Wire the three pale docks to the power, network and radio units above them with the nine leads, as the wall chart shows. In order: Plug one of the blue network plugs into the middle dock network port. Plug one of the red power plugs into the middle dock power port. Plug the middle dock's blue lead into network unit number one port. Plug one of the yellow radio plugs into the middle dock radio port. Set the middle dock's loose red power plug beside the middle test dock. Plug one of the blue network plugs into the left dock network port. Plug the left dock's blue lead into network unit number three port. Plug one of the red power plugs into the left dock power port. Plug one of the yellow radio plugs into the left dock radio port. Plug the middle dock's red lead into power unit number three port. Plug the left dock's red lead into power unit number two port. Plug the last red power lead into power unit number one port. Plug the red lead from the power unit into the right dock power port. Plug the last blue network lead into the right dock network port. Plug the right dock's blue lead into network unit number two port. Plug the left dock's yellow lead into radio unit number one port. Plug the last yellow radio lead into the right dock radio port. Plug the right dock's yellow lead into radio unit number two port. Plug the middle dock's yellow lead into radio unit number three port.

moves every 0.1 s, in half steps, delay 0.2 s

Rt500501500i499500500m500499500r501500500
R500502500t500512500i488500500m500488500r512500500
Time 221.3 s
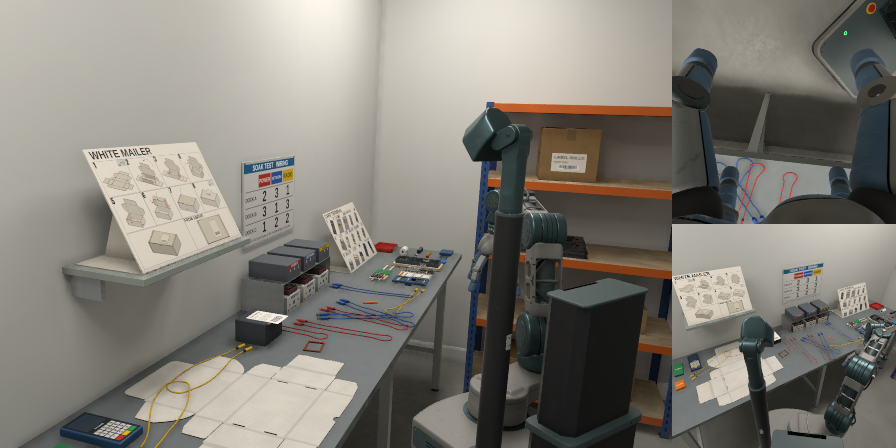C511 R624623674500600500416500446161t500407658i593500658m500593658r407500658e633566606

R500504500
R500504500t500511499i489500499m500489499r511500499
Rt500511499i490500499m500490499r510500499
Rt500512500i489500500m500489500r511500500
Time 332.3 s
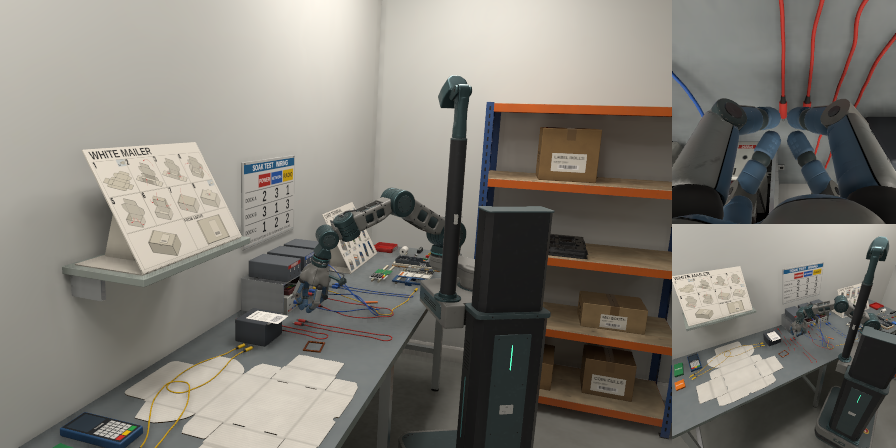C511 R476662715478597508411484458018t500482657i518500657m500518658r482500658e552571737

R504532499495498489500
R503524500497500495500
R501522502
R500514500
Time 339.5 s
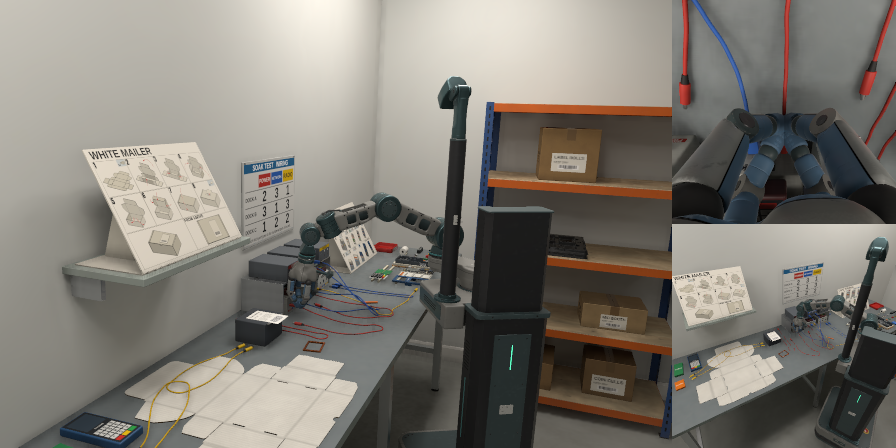C511 R469665734488599504409491459000t500492658i509500658m500509658r491500658e543577747

Rt500519486i471500477m500471477r529500476
Rt500498497i498500495m500499495r502500495
Rt500490499i509500499m500510499r490500499
Rt500490500i510500500m500510500r490500500
Rt500494501i507500501m500507501r493500501
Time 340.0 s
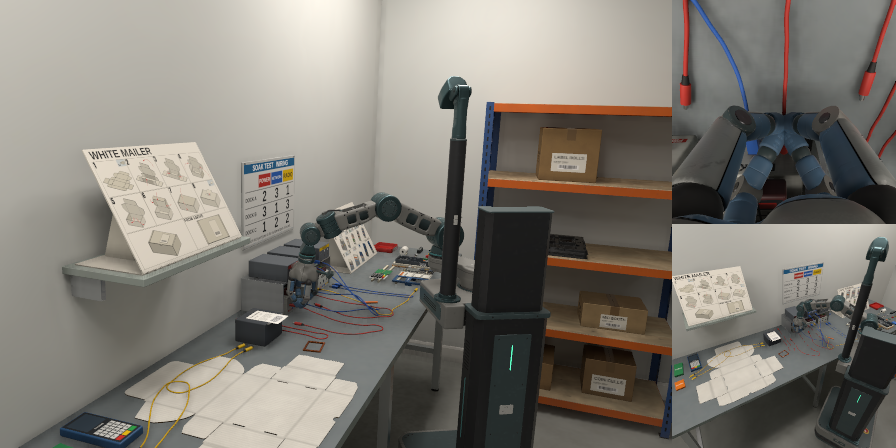C511 R469665734488599504409491459003t500489657i511500657m500511657r489500657e543577747

R500502500i503500501m500503501
hold
R506492498
R514476495
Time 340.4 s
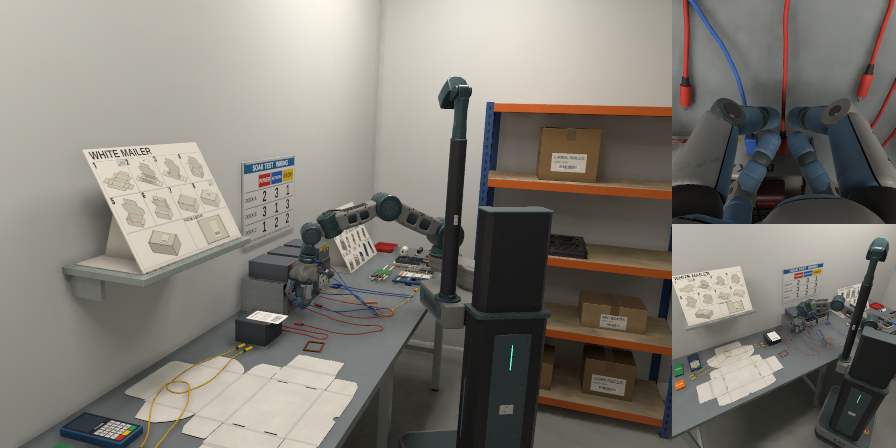C511 R469665733488599504409491459018t500481657i519500657m500519657r482500657e543577747

R524460495500506500500
R529450496500514500500
R536440499500526500500
R542428504500540497500e537462503
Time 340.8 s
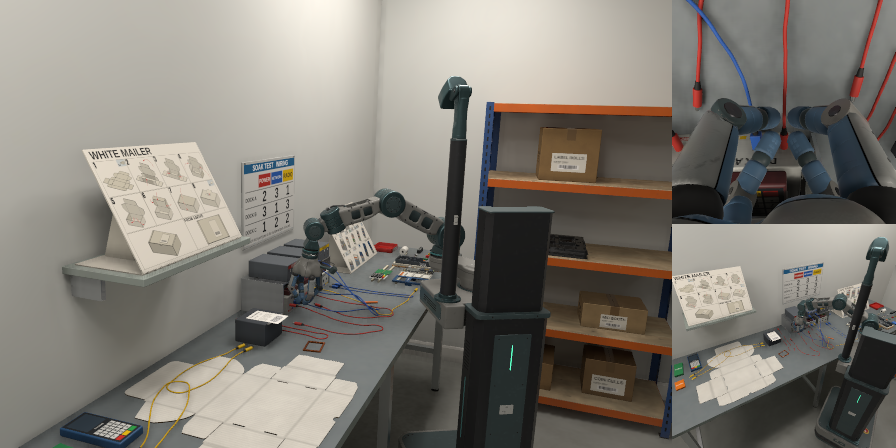C511 R473659732488599504408491462019t500481657i519500658m500519658r482500657e546573747

R546424507500548500500e542462504
R545430505500552500500
R547438504502554499500
R544444503503554500500
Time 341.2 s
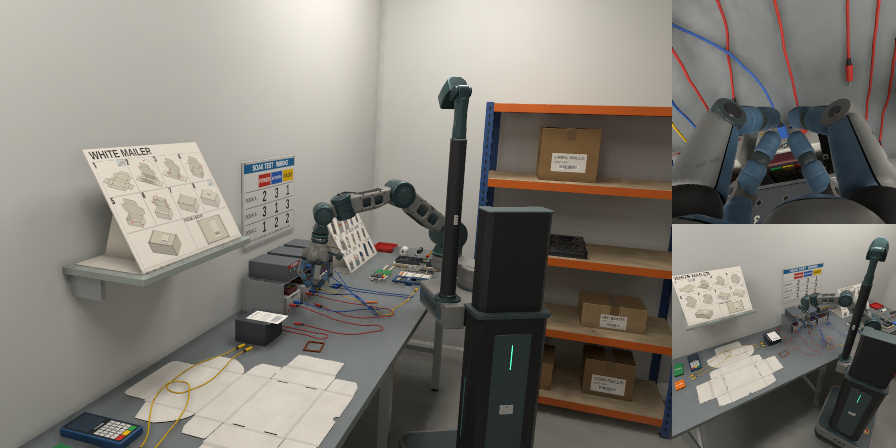C511 R482644733489599507401490490019t500481657i519500658m500519658r482500657e554565748

R541448503503552500500
R542452504503552500500
R540454504504552499500
R540454504504552499500
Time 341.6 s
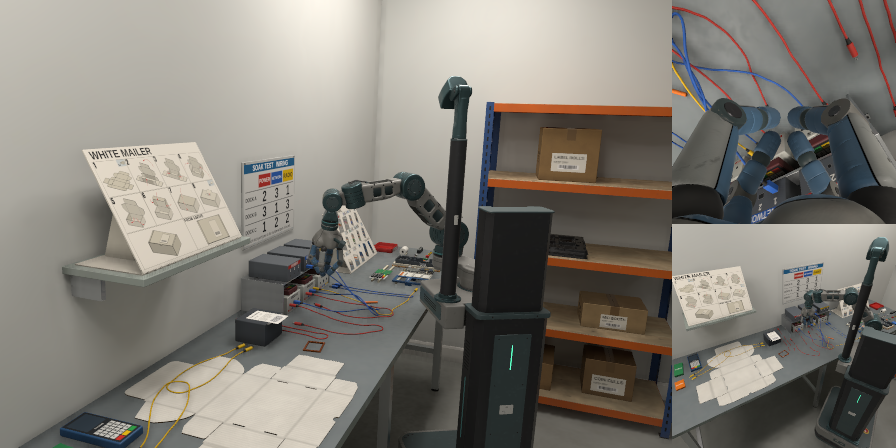C511 R491632734492599512405489529019t500481657i519500658m500519658r482500657e562558748

R538454502503550498500
R537458503503548498500
R527472503503536498500
R513488501
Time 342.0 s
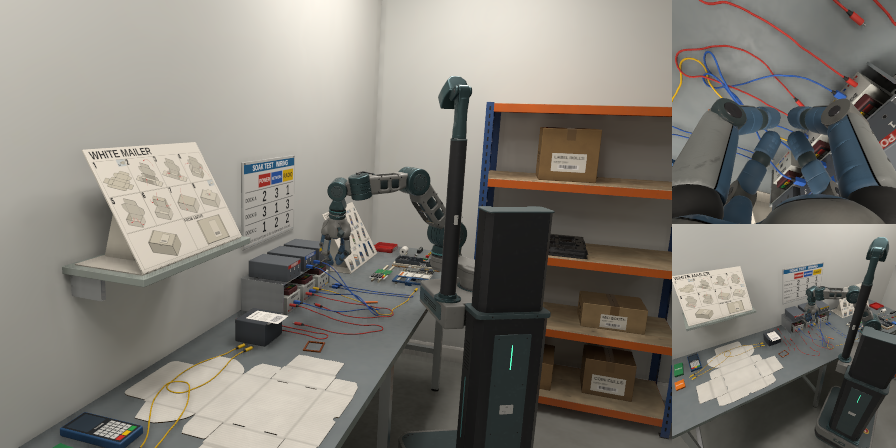C511 R499623735498599515422488561019t500481657i519500658m500519658r482500657e566553746

R503498500502504499500
hold
hold
B499500496
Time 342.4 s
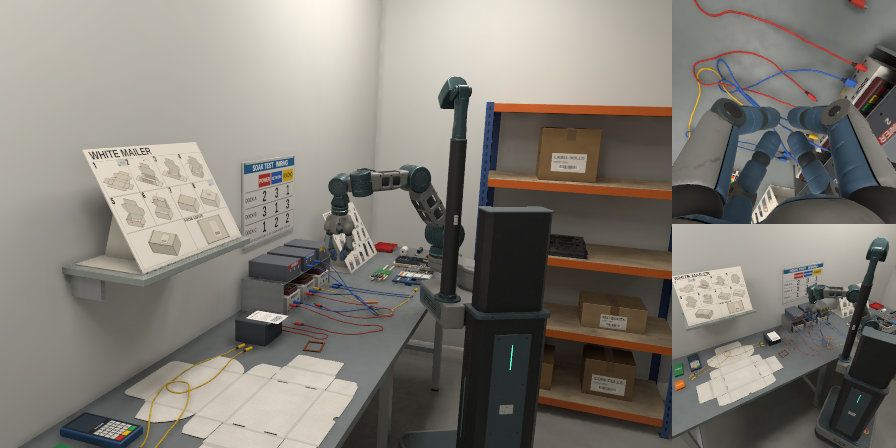C511 R502620736500599517430488570019t500481657i519500658m500519658r482500657e566551744

B497500485
B494500470
R502500503 B491500455
B489501443
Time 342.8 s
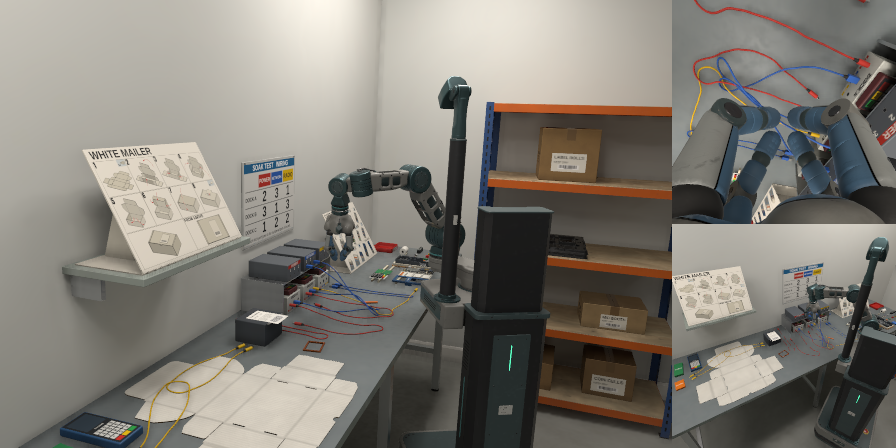C511 R502620738501599517431488572019t500481657i519500658m500519658r482500657e566551745

B487501434
R501500502 B486501431
B486501431
B486501434
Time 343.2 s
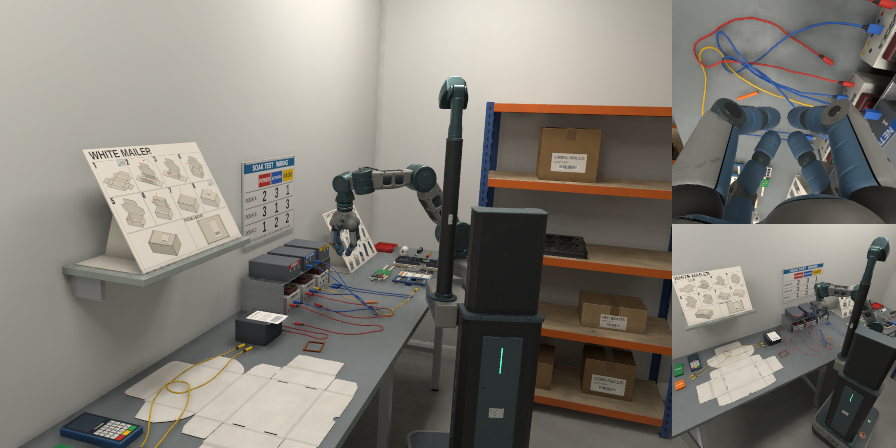C511 R509620757504599517446488583019t500481657i519500658m500519658r482500657e572551751

B488501441
B490501452
B493500465
R499500498 B496500480
